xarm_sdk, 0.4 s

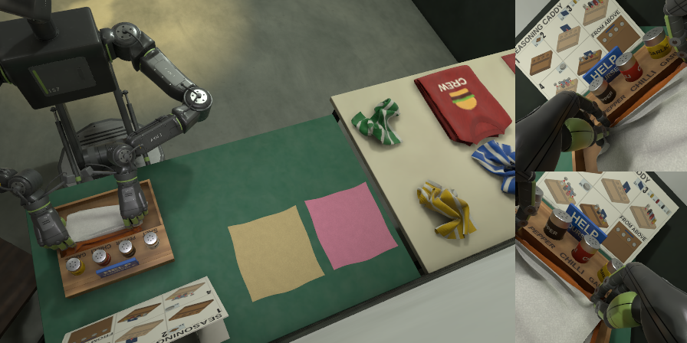R 586 -123 51, 19 2 -98, 97 13 19, 0, tips 17 49 121, 24 56 126, 5 38 120, -10 43 56, -22 41 51. L 582 68 53, 19 -2 -98, -97 12 -19, 0, tips 18 -50 124, 24 -62 126, 5 -41 122, -10 -43 56, -22 -42 51. Base. Camera 1033 164 1216, -37 26 -89, 38 92 11
right.set_servo_cartesian([585.6, -122.6, 50.7, 169.1, 0.3, 97.4])
right.set_gripper_position(0)
right.move_thumb(16.8, 49.2, 120.7)
right.move_index(23.8, 56.0, 126.2)
right.move_middle(5.0, 37.6, 120.0)
right.move_ring(-9.8, 42.7, 55.7)
right.move_little(-21.7, 41.5, 50.9)
left.set_servo_cartesian([581.6, 68.5, 53.1, -168.8, 0.1, -96.9])
left.set_gripper_position(0)
left.move_thumb(17.7, -50.5, 123.6)
left.move_index(24.5, -62.1, 125.6)
left.move_middle(4.7, -40.7, 121.6)
left.move_ring(-10.0, -43.2, 55.8)
left.move_little(-21.7, -41.7, 51.0)
base.move(0.0, 0.0, 0.0)

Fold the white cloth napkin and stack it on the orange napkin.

right.set_servo_cartesian([592.0, -122.6, 47.4, 168.1, 0.4, 97.4])
right.move_thumb(16.6, 55.7, 117.6)
right.move_index(21.4, 44.9, 122.1)
right.move_middle(4.9, 37.8, 119.8)
right.move_ring(-9.9, 42.7, 55.7)
right.move_little(-21.0, 40.6, 51.6)
left.set_servo_cartesian([588.6, 69.0, 49.9, -168.0, -0.1, -96.8])
left.set_gripper_position(5)
left.move_thumb(17.2, -66.7, 116.3)
left.move_index(22.6, -52.9, 123.0)
left.move_middle(4.9, -39.4, 121.0)
left.move_ring(-10.1, -43.5, 55.6)
left.move_little(-21.2, -41.3, 51.4)
base.move(0.1, 0.2, 0.0)
